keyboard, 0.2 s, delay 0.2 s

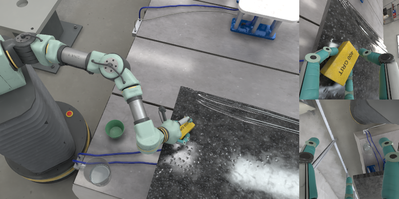R -550 675 175, 0 100 0, 88 0 48, 142, tips 0 -82 147, 71 41 147, -71 41 147. L 157 967 395, 64 62 47, 49 -79 37, 56, tips 0 34 147, 32 -18 147, -32 -19 147. Camera 1306, 1 88 47, 100 -2 0

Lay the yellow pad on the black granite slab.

L> index 4 -3 1 middle -4 -2 2
